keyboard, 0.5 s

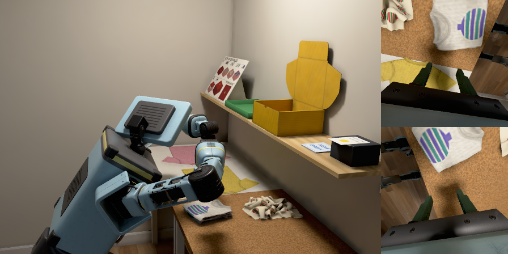R 79 667 1416, 0 100 0, 97 0 25, 59. L 92 656 1680, -1 100 0, -97 0 -24, 59. Base. Camera 1636, 0 25 97, 100 -1 0

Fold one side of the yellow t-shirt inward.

B 0 80 0.0
